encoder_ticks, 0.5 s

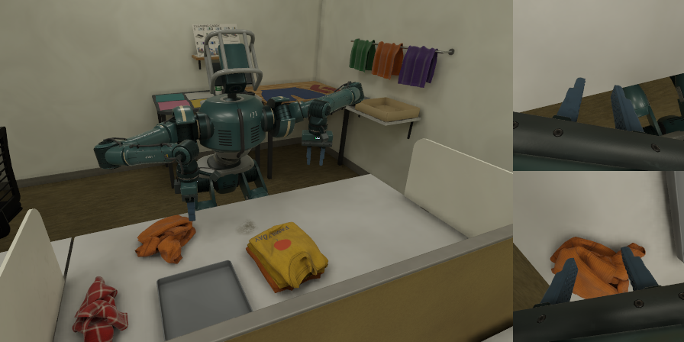R joints 90 58 -79 111 93 -101 -28, 423 -260 132, 0 -2 -100, 99 -16 0, 60. L joints 133 60 -115 126 -66 90 33, 339 235 189, -1 1 -100, -47 -88 0, 36. Torso joints 259. Base. Camera 1277 -350 706, -83 31 -46, 35 94 0
3069,2708,1147,3308,3110,901,1733,60,3560,2729,740,3483,1301,3067,2427,36,259,0,0,2048

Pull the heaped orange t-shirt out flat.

3070,2707,1147,3309,3110,901,1735,60,3561,2731,740,3484,1301,3067,2427,36,259,-11,-80,2049
